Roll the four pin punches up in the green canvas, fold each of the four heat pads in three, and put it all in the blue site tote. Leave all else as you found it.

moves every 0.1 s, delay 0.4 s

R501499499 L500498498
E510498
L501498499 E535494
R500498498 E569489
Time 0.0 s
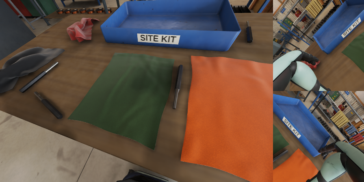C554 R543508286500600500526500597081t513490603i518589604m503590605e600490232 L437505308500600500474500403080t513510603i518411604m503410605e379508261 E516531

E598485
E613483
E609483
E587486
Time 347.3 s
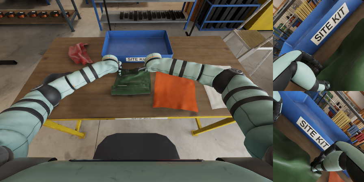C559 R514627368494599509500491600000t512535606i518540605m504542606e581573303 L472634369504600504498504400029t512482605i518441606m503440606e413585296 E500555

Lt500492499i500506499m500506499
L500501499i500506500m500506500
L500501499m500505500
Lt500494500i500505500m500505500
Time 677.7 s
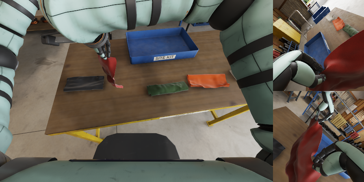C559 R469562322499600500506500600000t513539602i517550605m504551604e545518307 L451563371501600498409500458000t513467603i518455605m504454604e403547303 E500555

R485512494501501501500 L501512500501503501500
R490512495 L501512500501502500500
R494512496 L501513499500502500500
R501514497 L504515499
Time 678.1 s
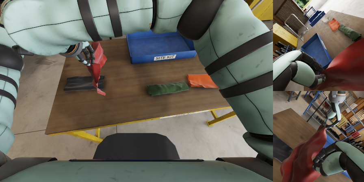C559 R455567319499600499508501600000t513539602i517550605m504551604e530520304 L449568373501600498406500466000t513467603i518455605m504453604e405549304 E500555

R508515498 L510516499
R518516499 L519516499
R526517500e522512512 L526516499
R528516499e524513512 L528516498
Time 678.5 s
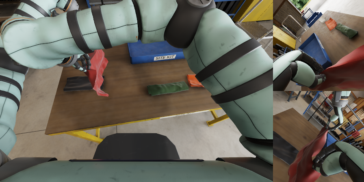C559 R451573318499600500509500600000t513539602i517550605m504551604e524524302 L449575373501600498405500469000t513467603i518455604m504453604e405552304 E500555

R527515499 L527515498
R525514498 L525513498
R525513498 L525512499
R525513499 L524513499
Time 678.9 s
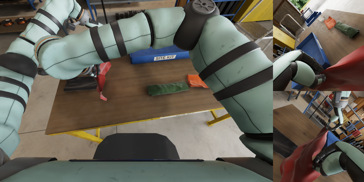C559 R459582318498600500509500600000t513539602i517550605m504551604e530528306 L458583373500600498405500469000t513467603i518455605m504453604e409557304 E500555

R525514500 L523514498
R524515499 L521515498
R523516499e521515505 L519516499
R523517499 L519516499
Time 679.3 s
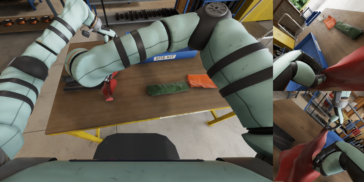C559 R470588317498600501509500600000t513539602i517550605m504551604e539531309 L469590373500600498405500469000t513467603i518455605m504453604e414561306 E500555

R522517499 L519516499
R522517499 L519517498
R522518498 L520518498
R522519498e522524500 L521518499
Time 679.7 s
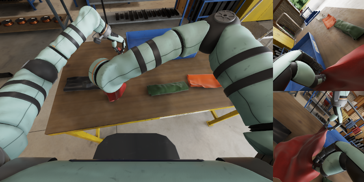C559 R480596317498600500509500600000t513539602i517550605m504551604e548535311 L477598373500600498405500469000t513467603i518455605m504453604e419565306 E500555

R521519499e523526499 L521518499
R521519500 L521518498
R520519499 L521519498
R519519498 L520519499
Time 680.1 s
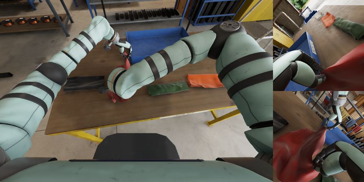C559 R489605317498600500509500600000t513539602i517550605m504551604e557541312 L486606373500600498405500469000t513467603i518455605m504453604e425569307 E500555

R519518498 L519519499
R519517499 L518519499
R518517499 L517519498
R516516499 L515518498
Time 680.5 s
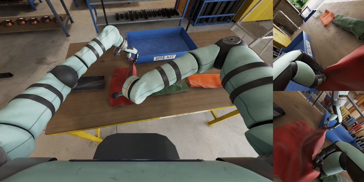C559 R498614317498600500509500600000t513539602i517550605m504551604e566550311 L495616373500600498405500469000t513467603i518455605m504453604e433572307 E500555

R512513499 L513514499
R509508499 L509510499
R506505499 L505507498
R503502499 L502502498
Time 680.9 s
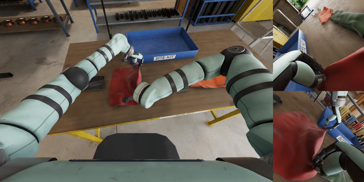C559 R506622317498600500509500600000t513539602i517550605m504551604e574556309 L503625373500600498405500469000t513467603i518455605m504453604e443574306 E500555

L500499498
hold
hold
hold
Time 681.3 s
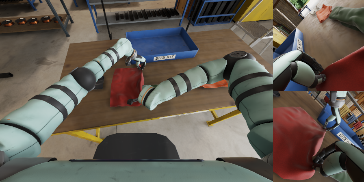C559 R510626317498600500509500600000t513539602i517550605m504551604e578559308 L506630373500600498405500469000t513467603i518455605m504453604e450574306 E500555

hold
hold
L499497498
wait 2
L499498497
hold
R500500498 L499499498
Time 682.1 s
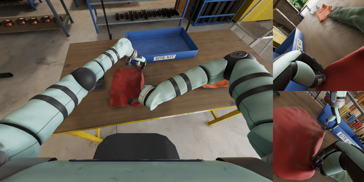C559 R510626318498600500509500600000t513539602i517550605m504551604e578559308 L507630373500600498405500469000t513467603i518455605m504453604e450574306 E500555

R500502498 L501501498500501500500
R499504498 L502503497500502500500
R500504498 L502503496500503500500
R500502498 L501502497
hold
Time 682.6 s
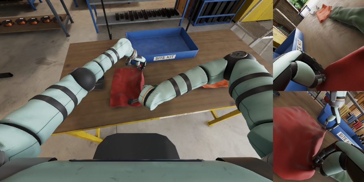C559 R510627317498600500509500600000t513539602i517550605m504551604e578559307 L507630373500600498405500469000t513467603i518455605m504453604e450574306 E500555

hold
hold
hold
hold
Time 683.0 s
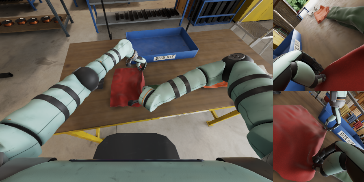C559 R510629317498600500509500600000t513539602i517550605m504551604e578561307 L507632373500600498404500472000t513467603i518455605m504453604e454573305 E500555

R499499499
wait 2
Ri500495498
Rt501499499i500499499m500502500 Lt500499499i500499499m500497500
Rt500486502i500507500m500508501 Lt500510501i500489501m500489501
Rt500477502i500512501m500512501 Lt500518502i500483501m500487501
Rt500478502i500512501 Lt500518502i500484501m500486501
hold
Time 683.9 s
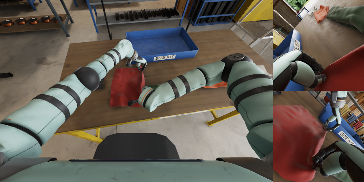C559 R510629317498600500509500600000t513539602i517550605m504551604e578561307 L508632373500600498404500472000t513467603i518455605m504453604e454573305 E500555

Lt500505500
Rm500501500
hold
hold
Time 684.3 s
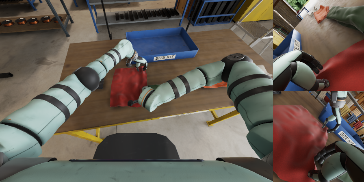C559 R510629317498600500509500600030t513519605i517561605m504562605e578561307 L508632373500600498404500472030t513482605i518439605m504439605e454573305 E500555

hold
L500497498
R499497498
L499496498
R500496499 L499495497
R500496499 L499495497
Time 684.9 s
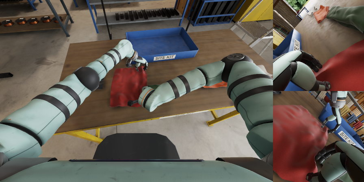C559 R510629317498600500509500600036t513515604i517563605m504563605e578561307 L508632373500600498404500472035t513485605i518437605m504436605e454573305 E500555

R500496499 L499495498
R500495499 L499494498
R500494499 L499492497
hold
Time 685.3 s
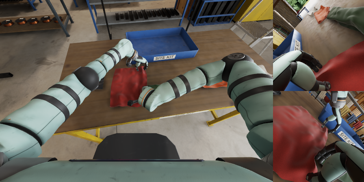C559 R510628317498600500509500600036t513515604i517563605m504563605e578561307 L508631373500600498404500472035t513485605i518437605m504436605e453573306 E500555

L499497498
hold
hold
hold
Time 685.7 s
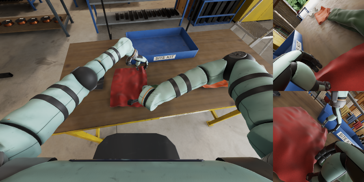C559 R510626317498600500509500600036t513515604i517563605m504563605e578560307 L508629373500600498404500472035t513485605i518437605m504436605e452573306 E500555

R499495498 L496489497501498500500
R499491498500499500500 L493479495501495500500
R498489498 L489474492500492499500
R498488498500499499500 L485473490500490499500
R498491498 L482481487500489500500e464501497
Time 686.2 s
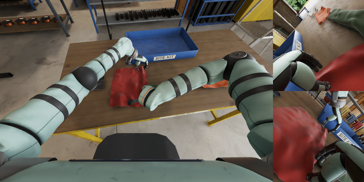C559 R510626317498600500509500600036t513515604i517563605m504563605e578560308 L508629373500600498404500472035t513485605i518437605m504436605e452573306 E500555

R499496498500499500500 L481489485499488500500e466502495
R499498498 L480493482499487499500
R499499498500499500500 L479494479500486500500
R499498498 L477494476500485500500
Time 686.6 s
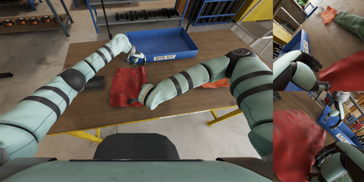C559 R510622317498600500507500600036t513515604i517563605m504563605e578557308 L503619370501600499408500461035t513485605i518437605m504436605e437576305 E500555

R499498497500499500500 L476495473499485500500
L477496472499485500500
R499498498500499500500 L478497472499484500500
R499499498 L480497472499484500500
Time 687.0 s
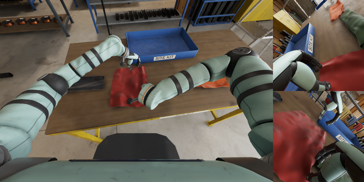C559 R509622316498600500506500600036t513515604i517563605m504563605e578556308 L494616363501600500417501444035t513485605i518437605m504436605e420578302 E500555

R499499498 L481498472499485500500
R499499498500499500500 L483499473499485500500
L486500474499485501500
R499499498500499500500 L489502474500485501500
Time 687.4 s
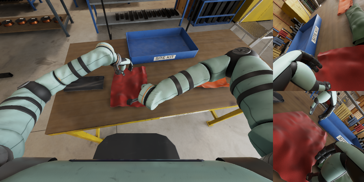C559 R509622316498600500505500600036t513515604i517563605m504563605e578556308 L484615351502600500433501425035t513485605i518437605m504436605e406580295 E500555

R499500498 L490504473500485500500
R500501498501499500500 L490506473499485500500
R500502498 L491508473499485500500
R499502498 L493510473500485500500
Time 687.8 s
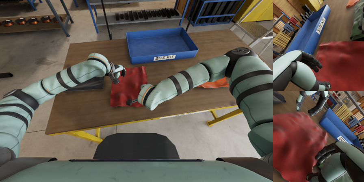C559 R508622315498600500503500600036t513515604i517563605m504563605e578557309 L477615340502600500453501412035t513485605i518437605m504436605e398582288 E500555

R499502498501499501500 L494511473500485501500
R500502498 L496511476500487501500
R500501498500499500500 L498509479500490500500
R500501498500499500500 L499507484500492500500
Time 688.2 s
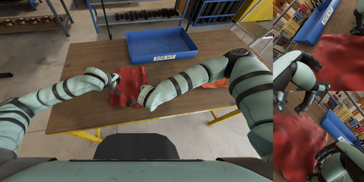C559 R508623315499600500502500600036t513515604i517563605m504563605e577558308 L472618328503600500474501403035t513485605i518437605m504436605e395587281 E500555

L499505489500494500500
R500500499 L500502493
R500499499 L500500497
hold
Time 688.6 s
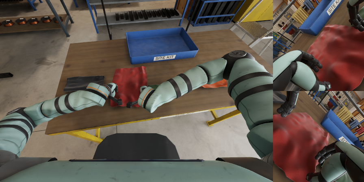C559 R507624315498600501501499600036t513515604i517563605m504564605e577559308 L470623317503600501494502400035t513485605i518437605m504436605e396594275 E500555

hold
hold
hold
hold
